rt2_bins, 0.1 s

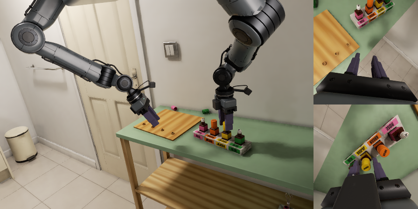R 376 -72 92, 0 0 -100, 34 94 0, 42. L 156 115 126, 42 -29 -86, -57 -82 0, 36. Base. Camera -231 -683 538, 42 83 -36, 86 -50 -14

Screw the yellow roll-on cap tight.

0 128 128 128 128 128 135 152 128 128 128 128 128 128 157 128 128 128
